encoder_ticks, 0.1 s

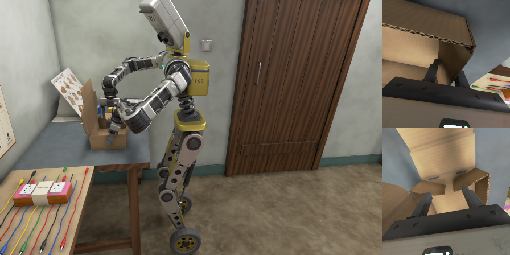R joints 76 31 -94 104 75 -81 -17, 410 -89 87, 3 1 -100, -100 -1 -3, 73. L joints 56 44 -87 121 35 -80 81, 398 140 45, 39 0 -92, -1 100 -1, 35. Torso joints 449. Base. Camera 192 1317 657, -17 -89 -41, -99 16 5
2915,2403,981,3226,2898,1126,1858,73,2682,2552,1054,3420,2447,1143,2971,35,449,0,0,2048

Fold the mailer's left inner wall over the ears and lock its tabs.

2904,2402,971,3213,2896,1129,1852,75,2668,2561,1046,3401,2434,1163,2962,13,449,0,0,2048
